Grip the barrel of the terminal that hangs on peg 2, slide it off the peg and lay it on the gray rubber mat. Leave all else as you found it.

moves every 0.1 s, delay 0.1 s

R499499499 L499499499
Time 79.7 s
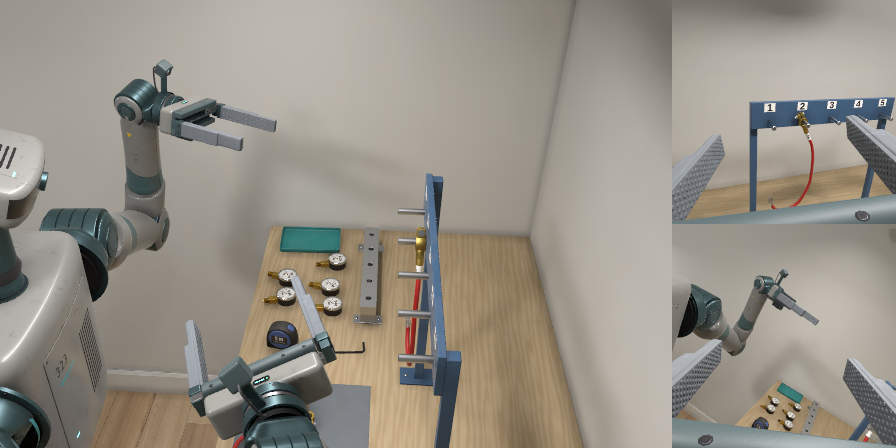C535 R470650417474507596592472527128e478725327 L462659548592507462464480409128e388738584

B496497500
B486490500
R496499497 L496498497 B473481500
B462474500
B457471500
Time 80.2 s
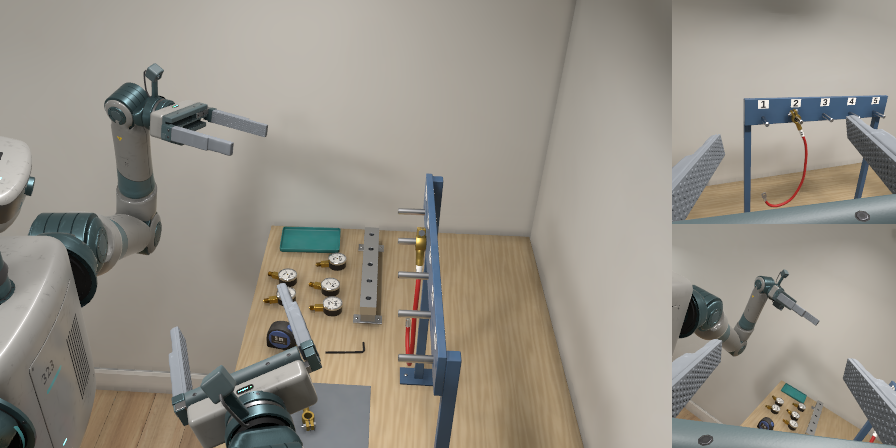C535 R464651413473507596592472528128e472725323 L456660543592507462464479409128e383737580

B459472500
B466477500
B478485500
B492494500
hold
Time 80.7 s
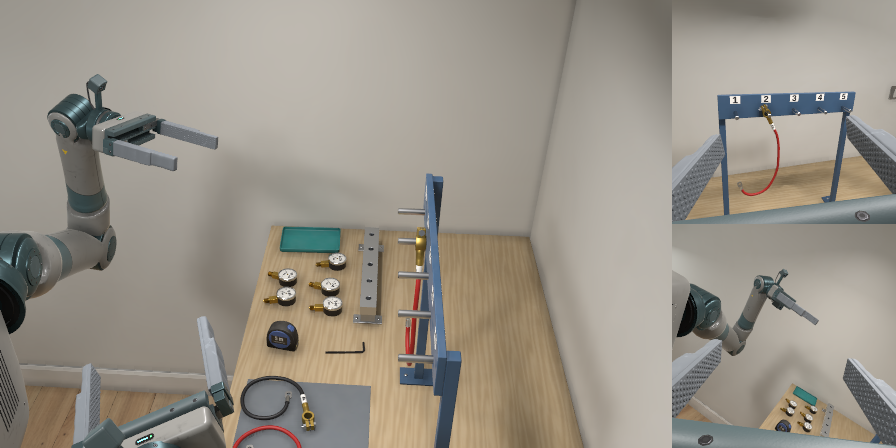C535 R444650398474507596592471527128e453726309 L436659529592507462464480409128e364738567

hold
hold
hold
hold
hold
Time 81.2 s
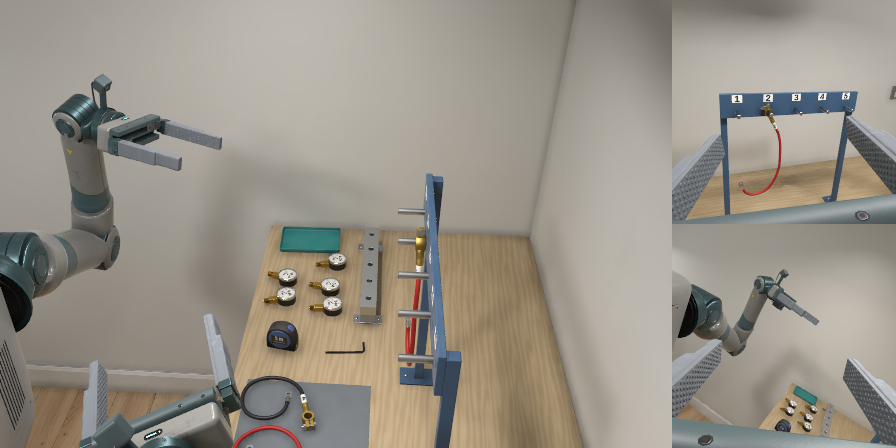C535 R446650400474507596592472527128e454725309 L438659530592507462464480409128e364738567

hold
hold
L499499499
hold
R498499498
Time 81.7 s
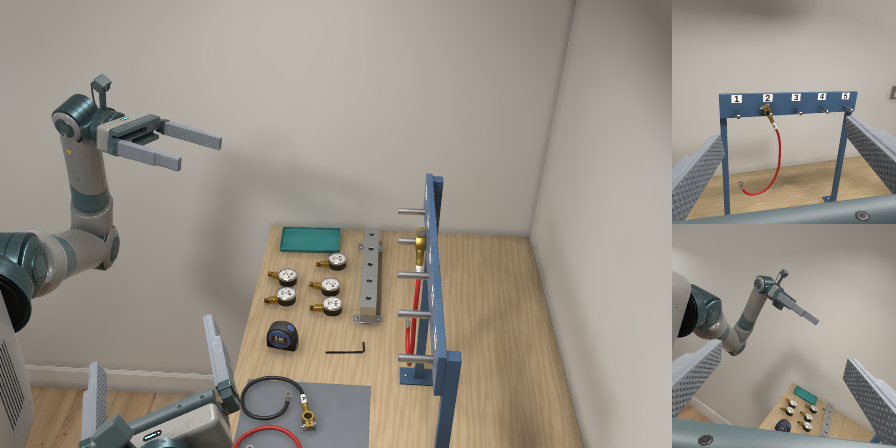C535 R446650400474507596592472527128e453725309 L438660530592507462464480409128e364738566

L502500499500500500492
L516502500499499501500
L533506501499498503483
L548509501498497504500
L557511500498497505488
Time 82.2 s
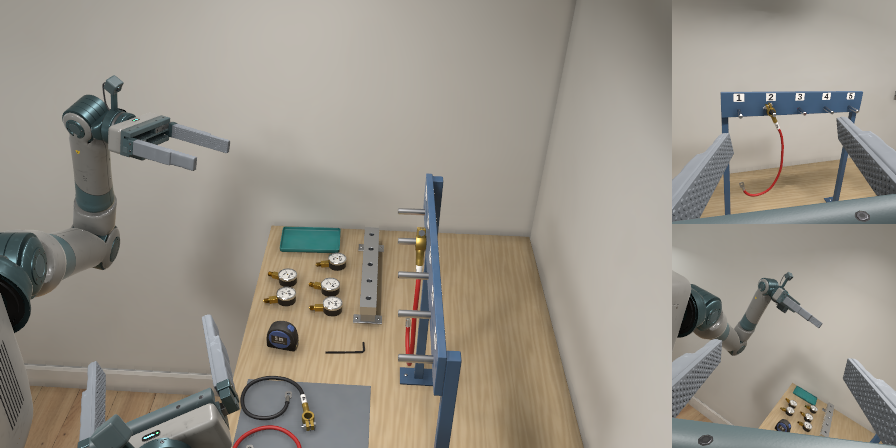C535 R446650399474507596592472527128e453725309 L445661531593509463466478409109e364737567

L561513498497496506500
L563515495497496506488
L562517492497495506500
L561519488497495506488e508466516
L560520484497495506500e511459517
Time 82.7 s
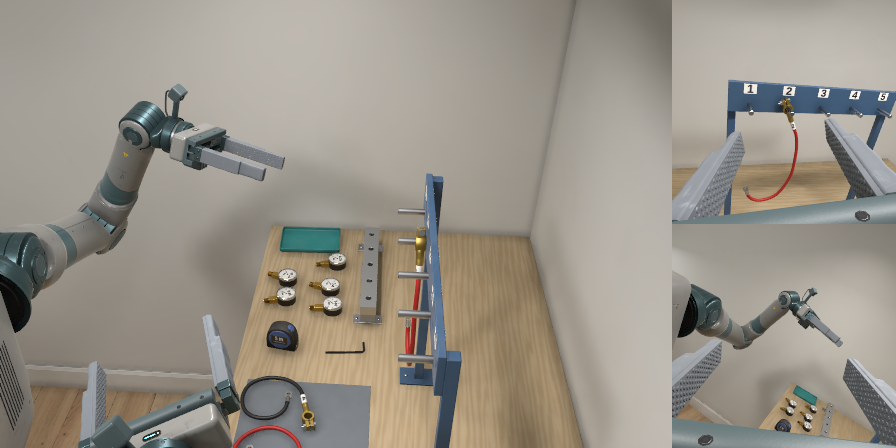C535 R446650400474507596592472527128e453725309 L473668529593516468473471408074e367728571

L556521481497496506488
L546518481498496505500
L536516482498497504500e508449514
L530514483498497504500e507446513
L525513484498497504488e511453509
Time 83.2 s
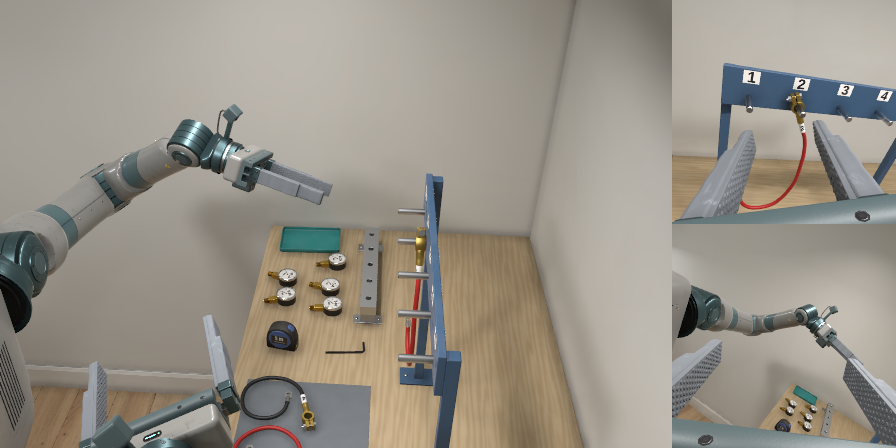C535 R446650399474507596592472527128e453725309 L496677522593523472481465408061e372709579

L520511486e517475503
L517510487499498502500e526502496
L516510487499498502500e533523491
L516509486499499503500e540532486
L516509484499499503485e538530486
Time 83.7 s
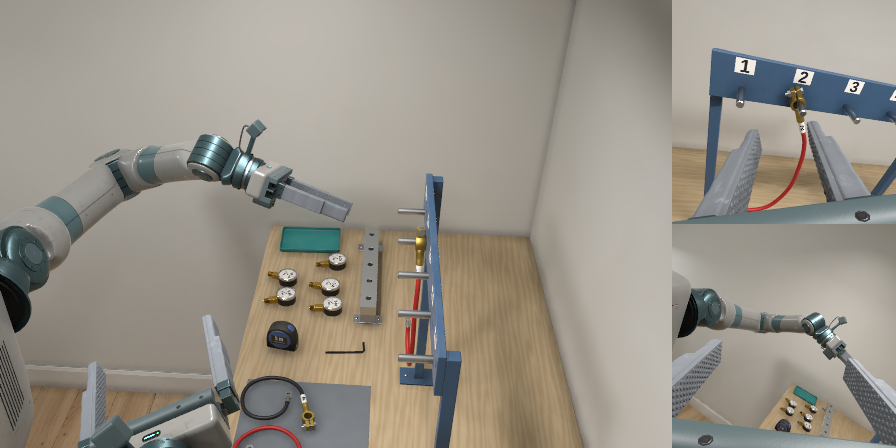C535 R446650399474507596592472527128e453725309 L505682516593527475486462408049e380701579

L520513478499498504500
L525519470498497504500
L527521465498497505500
L524519467498497504500
L515512477499498503500
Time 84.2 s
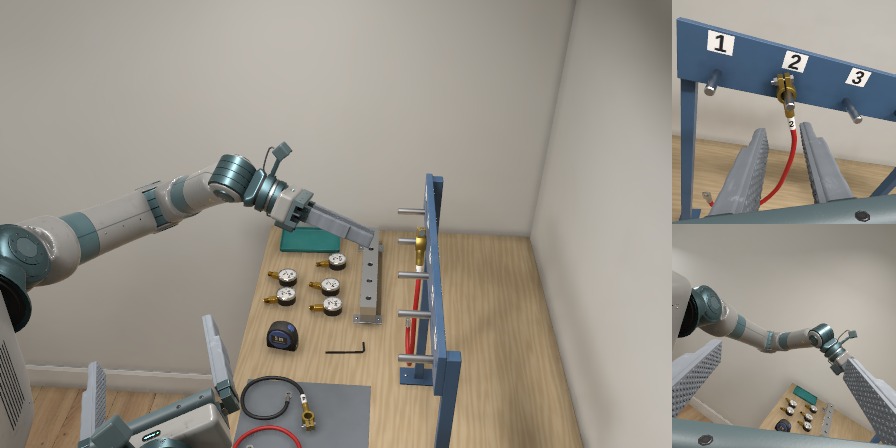C535 R446650399474507596592472527128e453725309 L516690505592533477492459409034e401715570

hold
hold
hold
hold
hold
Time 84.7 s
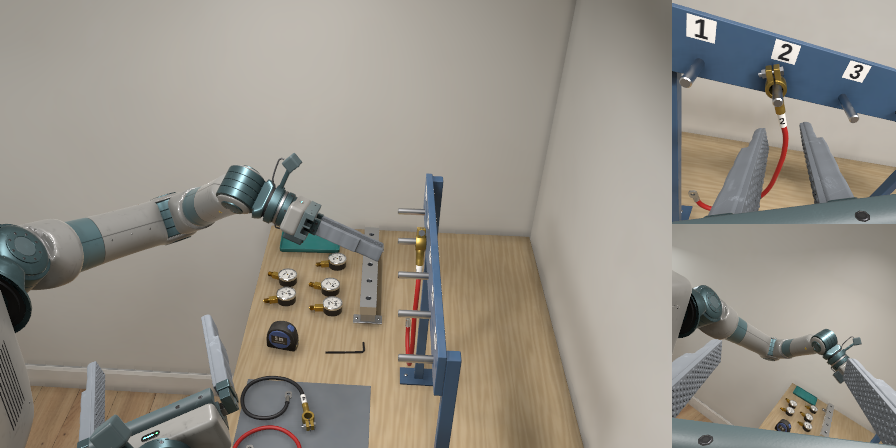C535 R445650399474507596592472527128e453725309 L518692501591534478494458409034e409719565

hold
hold
L498498499
hold
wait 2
L510503497
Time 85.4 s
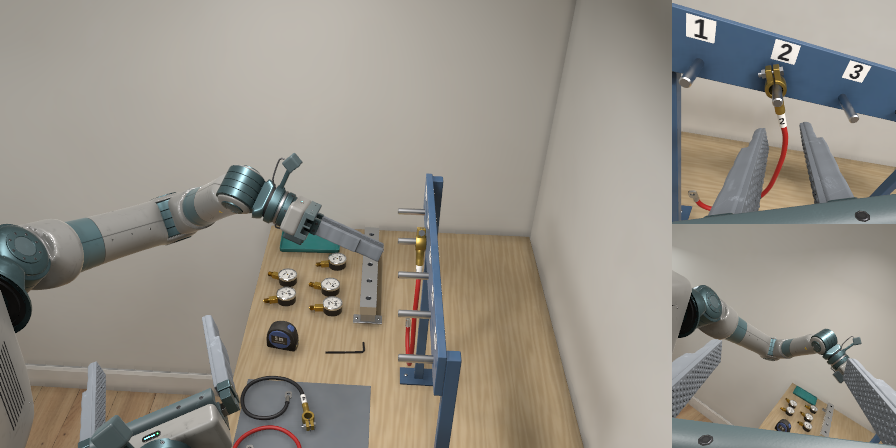C535 R446650399474507596592472527128e453725309 L518692501591534478494458409034e409719565

L521506495499499500500
L530509494
L532509494
L529506496
L524504496
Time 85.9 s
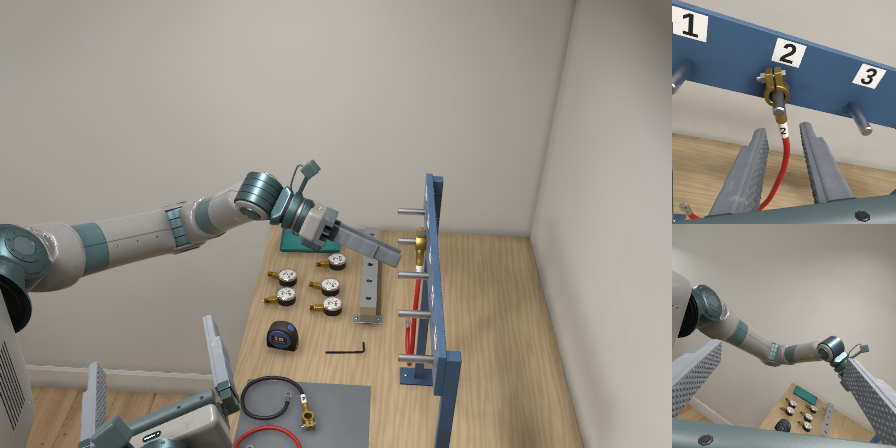C535 R446650399474507596592472527128e453725309 L528695499591534478494457410034e416722560

L518500498
L513499498
L507499499
hold
hold
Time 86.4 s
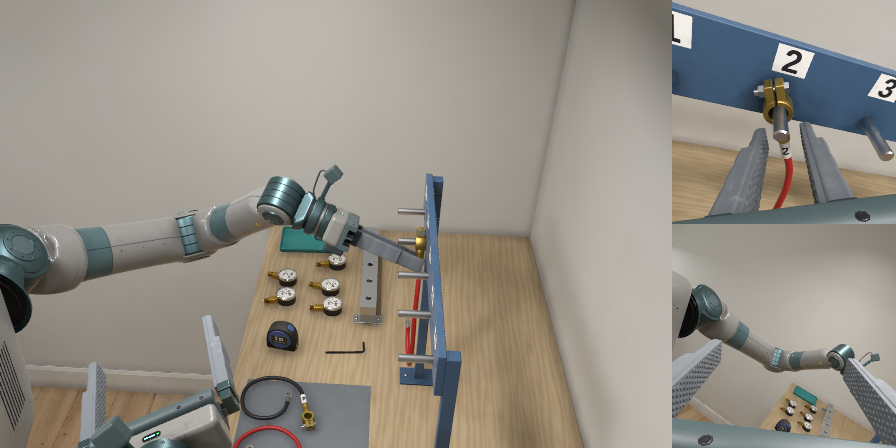C535 R446650399474507596592472527128e453725309 L536697498591534478494457410034e421724556

L499498499500500499466
hold
L499499499
hold
hold
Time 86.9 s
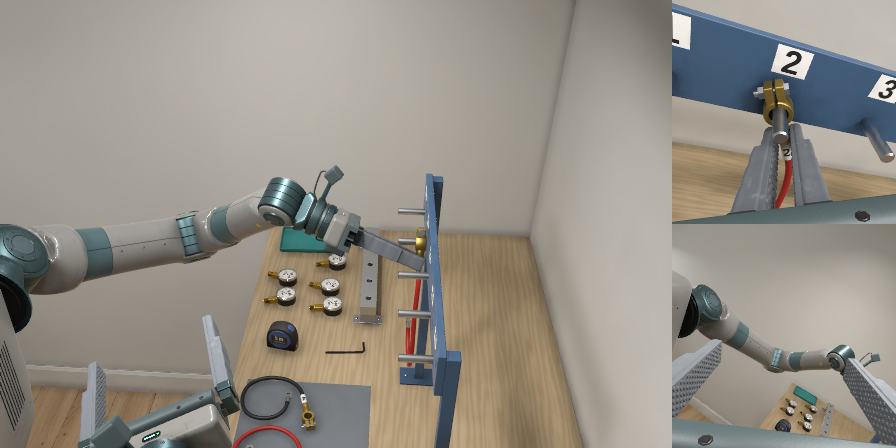C535 R446650399474507596592472527128e453725309 L537697498592534478494457410013e421724556

hold
hold
hold
hold
L491498500
